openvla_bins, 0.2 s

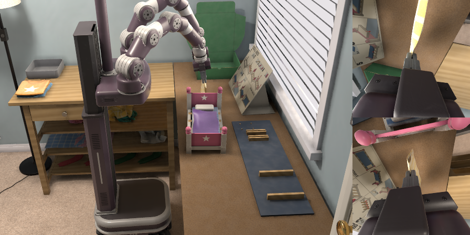R 157 -208 2220, 18 85 50, -98 15 9, 2. L 158 -297 2371, 18 86 49, -98 15 9, 2. Base. Camera 1876, -2 -86 -50

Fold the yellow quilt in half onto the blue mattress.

127 115 121 129 131 122 4 128 115 120 129 131 122 5 128 128 128
